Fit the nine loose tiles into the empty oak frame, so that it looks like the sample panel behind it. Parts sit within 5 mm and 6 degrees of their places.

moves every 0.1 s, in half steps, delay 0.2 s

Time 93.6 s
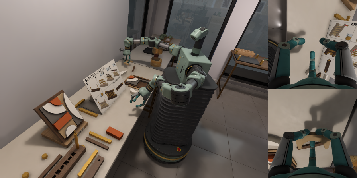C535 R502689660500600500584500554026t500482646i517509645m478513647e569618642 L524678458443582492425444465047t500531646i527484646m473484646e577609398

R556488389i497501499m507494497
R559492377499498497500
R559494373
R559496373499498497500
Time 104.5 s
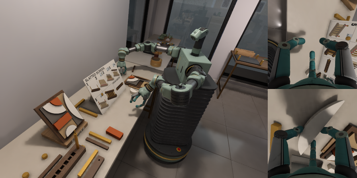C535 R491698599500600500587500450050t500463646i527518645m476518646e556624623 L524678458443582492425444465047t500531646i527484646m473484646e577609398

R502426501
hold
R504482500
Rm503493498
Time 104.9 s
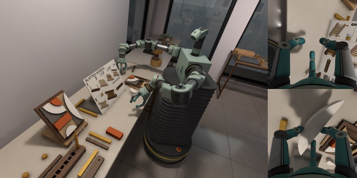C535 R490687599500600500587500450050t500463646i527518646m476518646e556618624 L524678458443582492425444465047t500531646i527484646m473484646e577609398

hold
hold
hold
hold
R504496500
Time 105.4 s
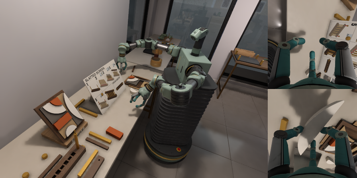C535 R491686599500600500587500450050t500463647i527518646m476517646e556617624 L524678458443582492425444465047t500531646i527484646m473484646e577609398

hold
Ri497494499m503493499
R503496499
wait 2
R524492496500482500500
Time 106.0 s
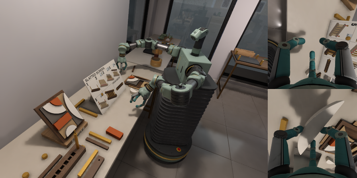C535 R491686599500600500587500450050t500463647i527517646m475517646e556617624 L524678458443582492425444465047t500531646i527484646m473484646e577609398

R546488493500462500500
R570486489500440500500
R585488485500428500500
R595490483500420500500
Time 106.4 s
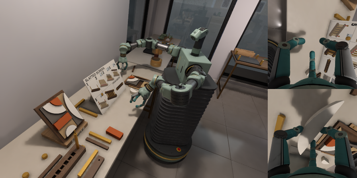C535 R495685598500600501592500461050t500463647i527517646m475517646e558616626 L524678458443582492425444465047t500531646i527484646m473484646e577609398

R600492482500416500500i498494498m503493498
R602496482501414498500
R603496481501412498500
R601496480499412497500
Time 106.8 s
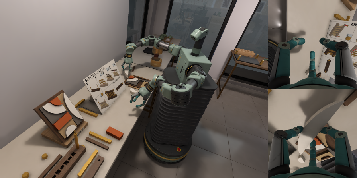C535 R510684595499600501600501506050t500463647i527517646m475517646e565613636 L524678458443582492425444465047t500531646i527484646m473484646e577609398

R601496480499414497500
R600498482499414497500
R600502482501414498500
R595504483501420498500
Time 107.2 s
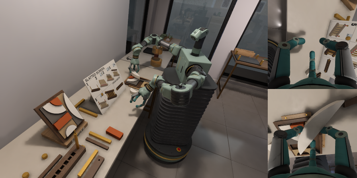C535 R526684592500600501584500554050t500463647i527517645m475516646e571610643 L524678458443582492425444465047t500531646i527484646m473484646e577609398

R585506485501426498500
R565510489498442499500i499494499m502493498
R546514491498458499500
R527512495498476499500
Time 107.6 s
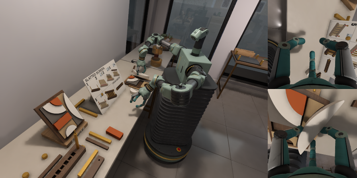C535 R541685589500600502551499586050t500462647i527517645m475516646e575609647 L524678458443582492425444465047t500531646i527484646m473484646e577609398

hold
hold
hold
hold
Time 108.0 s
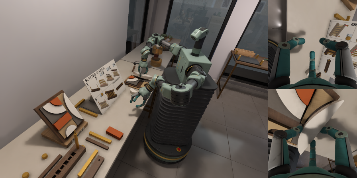C535 R545688588500600501538499593050t500462647i527517645m476516646e577610648 L524678458443582492425444465047t500531646i527484646m473484646e577609398

R504502502496502498500m501493499
R503512504492502498500
R503524504
R502532501
R500526496
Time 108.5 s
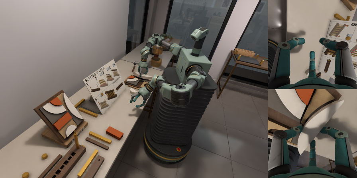C535 R546689589501600499539501592050t500462647i527517645m475516646e577611649 L524678458443582492425444465047t500531646i527484646m473484646e577609398

R497516492
R495504491
R499502493e492498494
R500504496e495500497
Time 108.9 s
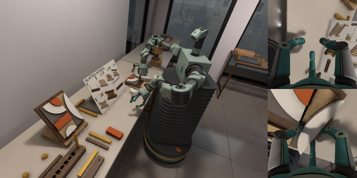C535 R545694588501600498539502592050t500462647i527517645m475516646e577614649 L524678458443582492425444465047t500531646i527484646m473484646e577609398

R503510499e496504498
R502514501e496508498
R501514503e495510496
R501508503e498506499
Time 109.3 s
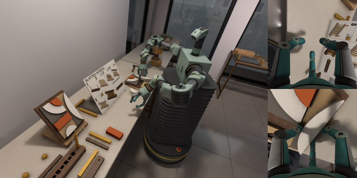C535 R545695587501600497539502592050t500462647i527517645m475516646e576614648 L524678458443582492425444465047t500531646i527484646m473484646e577609398

R501502503e498500499
Re497500496
hold
hold
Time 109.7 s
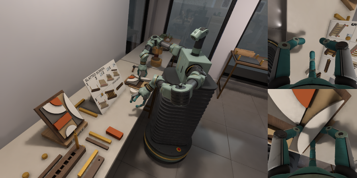C535 R545697588501600497539502592050t500462647i527517645m475516646e576616648 L524678458443582492425444465047t500531646i527484646m473484646e577609398

hold
Rt500505499i500497500m501497500
Rt500501500i499500500m501500500
R502496501t500499500i501501500m499501500
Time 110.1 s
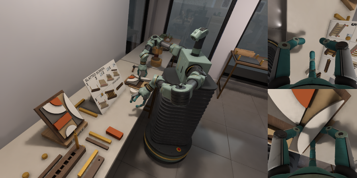C535 R545697588501600497539502592050t500462647i527517645m475516646e576615648 L524678458443582492425444465047t500531646i527484646m473484646e577609398

R503490499t500497500i503501500m497501500
R501464498500498504500t500496500i504501500m496501500
R502436492500494509500t500501500i500499500m500499500
R496416471502488519500t500504500
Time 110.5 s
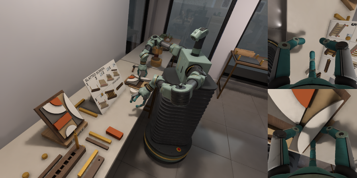C535 R545696588501600497539502592055t500459647i529518646m474518646e576615648 L524678458443582492425444465047t500531646i527484646m473484646e577609398

R489414448504480529500t500505500i500499500m497501500
R481428429505478536500i501500501m496501500
R479446419503476539500i502501501m496501500
R479464419500478542500
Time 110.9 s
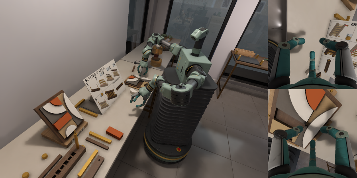C535 R543684583489599498531505595054t500463647i529517646m472518646e576609647 L524678458443582492425444465047t500531646i527484646m473484646e577609398

R480474422497480543500
R476480415494478539500
R474486407496476531500
R466492395497472516500
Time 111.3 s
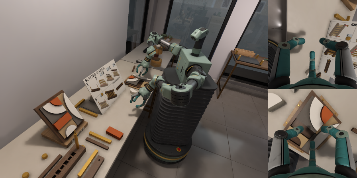C535 R539678569466594496517510598056t500463647i531518647m469518646e569604640 L524678458443582492425444465047t500531646i527484646m473484646e577609398

R463498389500472500500
R462504391506472483500
R465510399509474471500
R466514404512476466500
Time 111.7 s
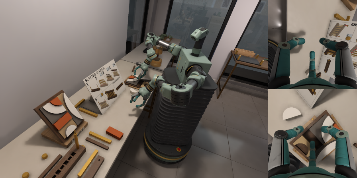C535 R532677551460591489501512599056t500463647i531518647m469518646e560605627 L524678458443582492425444465047t500531646i527484646m473484646e577609398

R468520409513476464500
R469530412516476463500
R473540418515478465500
R479548437513480469500
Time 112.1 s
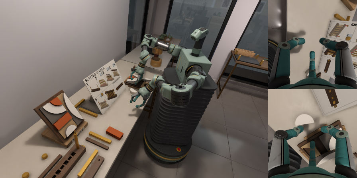C535 R527680535480598492488505599056t500463647i531518647m469518646e551605609 L524678457443582492425444465047t500531646i527484646m473484646e577609398

R487546458509484476500
R495534482507490486500
R500516496
R502504501501498498500
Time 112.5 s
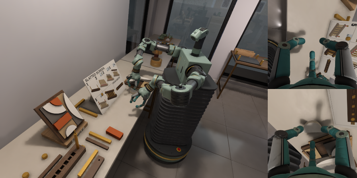C535 R524688525498600499478501598056t500463647i531518647m469518646e546609591 L524678457443582492425444465047t500531646i527484646m473484646e577609398

hold
hold
hold
R499514502
R497530501500498500500
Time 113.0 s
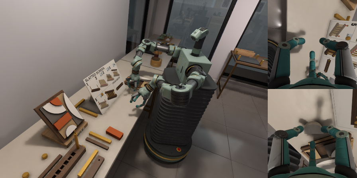C535 R524689525500600500477500597056t500463647i531518647m469518646e546611589 L524678458443582492425444465047t500531646i527484646m473484646e577609398

R497542501
R499540502t500505500i497498500m503498500
R501532503t500506500i496497500m504497500
R501522503t500506500i496497500
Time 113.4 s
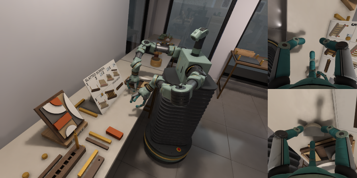C535 R523693524500600500476500597056t500463647i531518647m469518646e545613588 L524678457443582492425444465047t500531646i527484646m473484646e577609398

R502512501t500506500i496497500m504497500
Rt500503500i496498500m504498500
Rt500502499i498499499m502499499
Rt500505498i494497498m506496498
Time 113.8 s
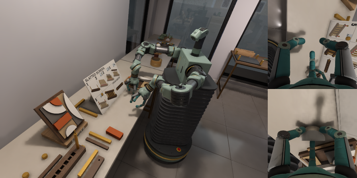C535 R523698524500600500476500597046t500470647i527515647m472516647e545617587 L524678457443582492425444465047t500531646i527484646m473484646e577609398

Rt500506498i493497497m508495497
Ri493497498
hold
Rm507496498
hold
R503496504
R503486504
R503468504
R502438501
R502416501
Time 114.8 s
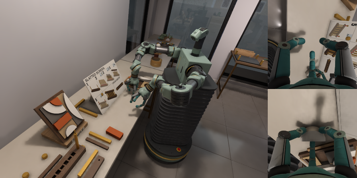C535 R523698524500600500476500597043t500472646i526514646m473516646e545617588 L524678457443582492425444465047t500531646i527484646m473484646e577609398

R502428501
hold
R504484502i493499498
hold
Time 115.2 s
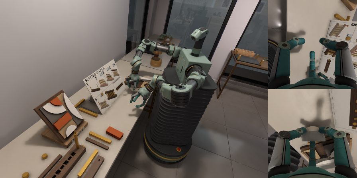C535 R523688524500600500476500597043t500472646i526514646m473516646e546609589 L524678457443582492425444465047t500531646i527484646m473484646e577609398

hold
hold
hold
hold
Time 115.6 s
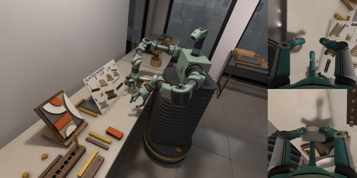C535 R523686524500600500476500597043t500472646i525515646m473516647e546608589 L524678457443582492425444465047t500531646i527484646m473484646e577609398

hold
R501498503
hold
hold
R503496504
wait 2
R521492517500518500500
R540486533500536500500
R563486553500558500500
R579488567500572500500
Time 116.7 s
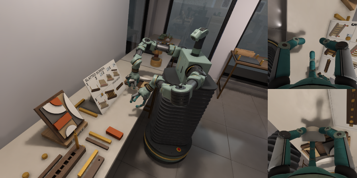C535 R523686525500600500478500597043t500472646i525515646m473516647e546608589 L524678457443582492425444465047t500531646i527484646m473484646e577609398

R591492575500580500500
R593494578498584499500
R595498579498586499500
R593502578500584500500
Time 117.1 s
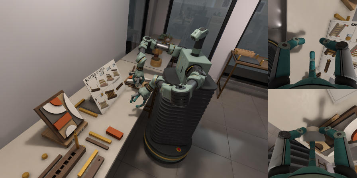C535 R535684535500600500514500599043t500472646i525515646m473516647e548607602 L524678458443582492425444465047t500531646i527484646m473484646e577609398

R590508572500580500500
R580512565500572500500
R561520549499558497500
R540524533501542498500
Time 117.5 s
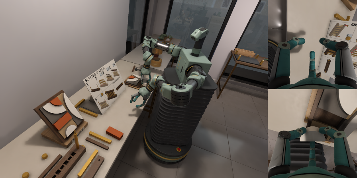C535 R550685547499600499559501581043t500472646i525515646m473516647e553610616 L524678458443582492425444465047t500531646i527484646m473484646e577609398

R521520517501524498500
hold
R505502504500504500500t500503499i494498498m509496497
hold
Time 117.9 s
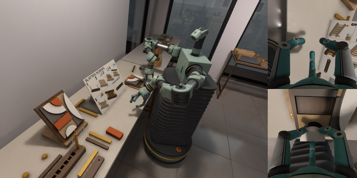C535 R558689554500600499579501562043t500472646i525515646m473516647e556616623 L524678458443582492425444465047t500531646i527484646m473484646e577609398

hold
hold
hold
R502504501501498498500
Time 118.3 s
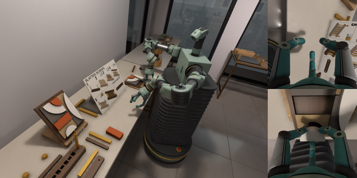C535 R558689554500600499580501560043t500472646i525515646m473516646e556616623 L524678458443582492425444465047t500531646i527484646m473484646e577609398

R502510501
R502518501501498498500
R500520500
R494516504
R488510507
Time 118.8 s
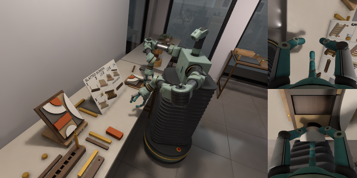C535 R558691554501600500579500561043t500472646i525515646m473516646e556617623 L524678457443582492425444465047t500531646i527484646m473484646e577609398

R488506507
R493504505
R498508504
R501510503
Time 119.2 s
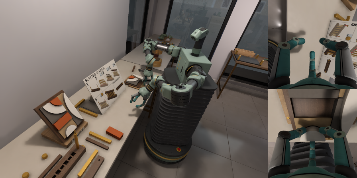C535 R556693555501600500579499561043t500472646i525515646m473516646e556619623 L524678458443582492425444465047t500531646i527484646m473484646e577609398

R502514501
R504514502
R504510500
hold
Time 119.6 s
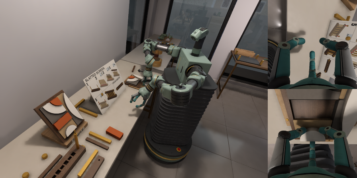C535 R556695555501600500579499561043t500472646i525515646m473516646e556620624 L524678458443582492425444465047t500531646i527484646m473484646e577609398

hold
R502500501
hold
hold
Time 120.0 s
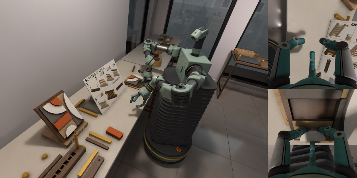C535 R556697555501600500579500561043t500472646i525515646m473516646e556621623 L524678457443582492425444465047t500531646i527484646m473484646e577609398

Rt500502500i497499500m504498499 L486498478504492495500t500509500i508496500m492496500
R502498501t500500501i500500501m501500500 L470498452511484490500t500513500i512494500m489494500
R502496501t500498500i501501500m499501500 L452500424516476485500
Rt500497500i503502500m498501500 L444500409518470482500
R502496501t500496500m498501500 L439500402516466481500
R501490503t500498500 L437498401512464479500
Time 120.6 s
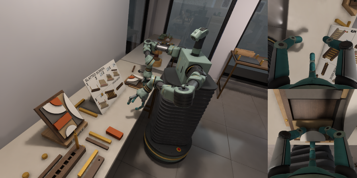C535 R556697555501600500579500561045t500471647i526515647m472517647e556621623 L520678451447585492425449457068t500543646i536479646m464479646e581610395

R503468504501500503500t500497500m500499500 L437500401510462478500
R500444509502500505500i501500500 L438500403509464478500
R494418530506500514500 L443502410509466476500e461488526
R487408558509500522500 L449504418513470473500
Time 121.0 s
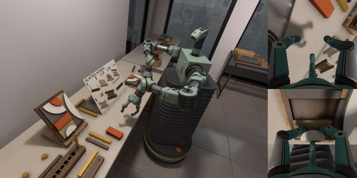C535 R556695555501600500579500561051t500468647i528517646m470518647e556620623 L510679434460591490430463439072t500544646i538478646m462478646e584610393

R478412587512500530500 L451508426514470471500
R472428609513500533500 L454514429517472470500
R468444622513500533500 L456522434517472470500
R464456629513500533500 L460530441516474472500
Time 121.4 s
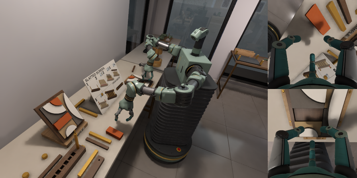C535 R553682563489599504579506561052t500466647i529517646m470517647e560608629 L501681419477597491439478424072t500544646i538478646m462478646e578608397

R463462631515500534500 L471536455512476475500
R463466631515500534500 L483536472510482480500
R463466631515500534500 L494524486505488489500
R465466632515500534500e611502578
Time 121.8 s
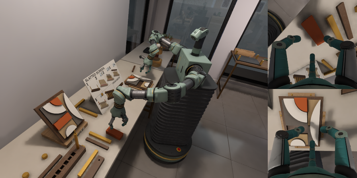C535 R547673584471595511577516562052t500466647i529517646m470517647e574600644 L494686410495600498449496414072t500544646i538478646m462478646e567612406

R466466630515502534500
R468468622514500531500
R471474606511502528500 L502498501
R475480584510500520500
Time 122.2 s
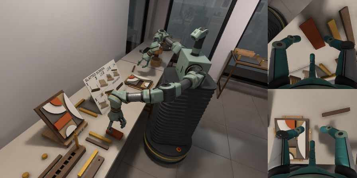C535 R540668606453586519573526564052t500466647i529517646m470517647e593600658 L493689408500600501453500412072t500544646i538478646m462478646e563615410

R486488553506500514500
hold
hold
hold
